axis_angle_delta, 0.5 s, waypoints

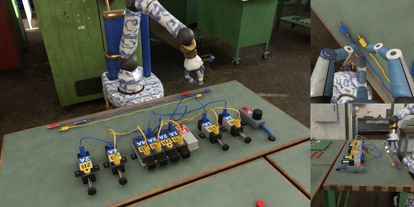R 390 260 104, 1 31 -95, 38 -88 -28, 22, tips 0 -19 146, 17 9 147, -17 9 147. Base. Camera 1383 -368 701, -79 31 -53, 39 92 -3

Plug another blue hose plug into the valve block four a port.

position: -3.3 2.4 -4.3; rotation: 0.82 0.48 -0.31 28.7; gripper: 2.2; index: 0.0 0.0 0.0; middle: 0.0 0.0 0.0
base: 0.0 0.0 0.0
